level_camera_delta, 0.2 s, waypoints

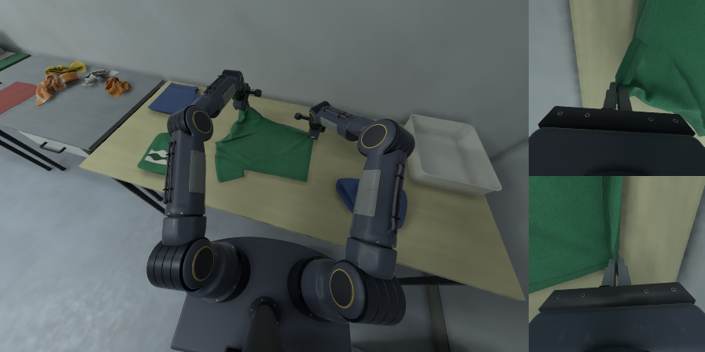R 245 652 658, 12 91 41, 26 -42 87, 4. L -89 571 771, 15 87 48, -25 50 -83, 3. Base. Head 8 58. Camera 687, 0 85 53, 100 0 0

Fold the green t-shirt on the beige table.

R500501500500500500498 L500500500500500500497
